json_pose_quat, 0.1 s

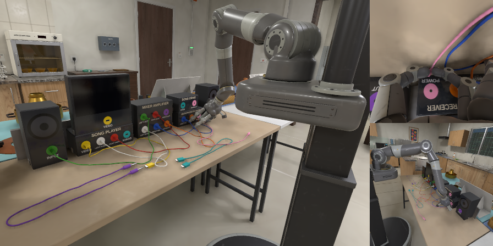R 529 -458 7, 50 -6 -86, 25 97 8, 4, tips 0 -16 158, 30 122 158, 0 11 161, -30 108 170. Base. Camera -7 718 437, 47 -82 -32, -86 -51 4
{"arm": {"position": [0.529, -0.458, 0.007], "rotation": [0.261, 0.131, 0.956, 0.007], "gripper": 0.004, "thumb": [0.000, -0.016, 0.158], "index": [0.030, 0.122, 0.158], "middle": [0.000, 0.011, 0.161], "ring": [-0.030, 0.108, 0.170]}, "base": [0.000, 0.000, 0.000]}

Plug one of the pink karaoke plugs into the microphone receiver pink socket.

{"arm": {"position": [0.528, -0.457, 0.009], "rotation": [0.260, 0.129, 0.957, 0.003], "gripper": 0.000, "thumb": [0.000, 0.006, 0.143], "index": [0.030, 0.115, 0.164], "middle": [0.000, -0.024, 0.133], "ring": [-0.030, 0.099, 0.175]}}
